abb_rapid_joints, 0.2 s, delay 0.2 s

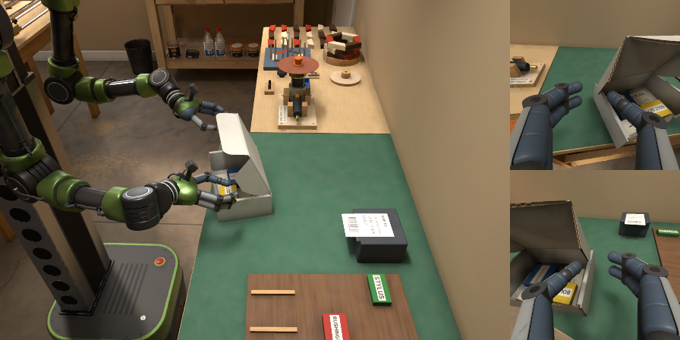R joints 23 -9 111 74 -91 26, 544 -201 138, 86 36 -35, 39 -92 0, 38, tips 0 -28 145, 12 27 146, -12 27 146. L joints -4 -25 125 63 -53 38, 492 100 143, 92 -16 -35, -17 -99 0, 35, tips 0 26 145, 12 -26 146, -12 -26 146. Torso joints 677. Base. Camera 674 -935 813, -6 77 -64, 100 6 -3
T_ROB_R: MoveAbsJ [22.9,-8.7,110.6,74.3,-91.0,25.5], vmax, fine, tool0;
T_ROB_R: g_MoveTo 37.8;
T_ROB_R: Set_thumb [0.0,-28.1,145.3];
T_ROB_R: Set_index [11.5,26.6,146.4];
T_ROB_R: Set_middle [-11.5,27.0,146.3];
T_ROB_L: MoveAbsJ [-4.0,-25.3,124.5,62.6,-53.3,38.2], vmax, fine, tool0;
T_ROB_L: g_MoveTo 35.1;
T_ROB_L: Set_thumb [0.0,26.2,145.0];
T_ROB_L: Set_index [11.5,-26.0,146.4];
T_ROB_L: Set_middle [-11.5,-26.0,146.0];
Set_torso [676.9];
Set_base [0.0,0.0,0.0];

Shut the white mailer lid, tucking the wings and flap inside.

T_ROB_R: MoveAbsJ [16.7,-5.7,109.4,73.6,-85.6,28.4], vmax, fine, tool0;
T_ROB_R: g_MoveTo 26.4;
T_ROB_R: Set_thumb [0.0,-21.6,145.2];
T_ROB_R: Set_index [11.5,19.7,146.7];
T_ROB_R: Set_middle [-11.5,21.5,146.9];
T_ROB_L: MoveAbsJ [-6.2,-19.0,121.6,61.3,-55.0,40.8], vmax, fine, tool0;
T_ROB_L: g_MoveTo 22.1;
T_ROB_L: Set_thumb [0.0,19.9,145.4];
T_ROB_L: Set_index [11.5,-19.3,147.1];
T_ROB_L: Set_middle [-11.5,-19.0,146.9];
